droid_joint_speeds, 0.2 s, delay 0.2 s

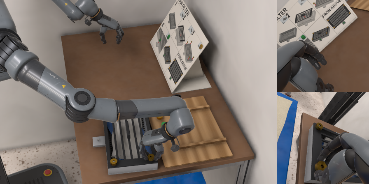R joints 36 60 -36 53 93 -109 -144, 458 -517 69, 0 0 -100, -75 67 0, 18, tips 17 29 123, 25 63 125, 6 63 124, -13 42 57. L joints 66 69 -87 118 40 -47 67, 572 132 155, -1 2 -100, -95 32 1, 46, tips 17 -16 124, 26 -78 125, 6 -78 125, -15 -78 121. Torso joints 758. Base. Camera -22 -1447 1307, 32 68 -66, 90 -43 -1

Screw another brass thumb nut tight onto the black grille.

[-0.53, 0.23, 0.59, 0.30, 0.52, 0.57, 1.34, 0.98, 0.003, 0.034, -0.018, 0.000, -0.021, -0.007, 0.000, -0.021, -0.008, 0.000, 0.000, 0.000, 0.00, 0.00, 0.00, 0.00, 0.00, 0.00, 0.00, 0.52, 0.000, 0.000, 0.000, 0.000, 0.000, 0.000, 0.000, 0.000, 0.000, 0.000, 0.000, 0.000, 0.000, 0.000, 0.000, 0.00]
